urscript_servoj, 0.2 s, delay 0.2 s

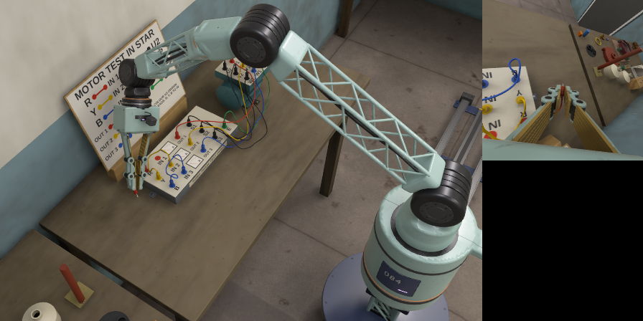R joints 80 52 77 41 71 8, 385 -816 913, 58 31 -76, 80 -40 45, 9. Torso joints 41. Base. Camera 1029 17 2281, -51 -35 -78, -55 83 -1
servoj([1.3980, 0.9108, 1.3450, 0.7137, 1.2419, 0.1333])
rq_move(241)
set_torso([0.041])
set_base([0.000, 0.000, 0.0000])

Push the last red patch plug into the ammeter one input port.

servoj([1.4445, 0.8739, 1.3494, 0.7896, 1.1879, -0.4908])
rq_move(255)
set_base([0.000, 0.000, 0.0001])
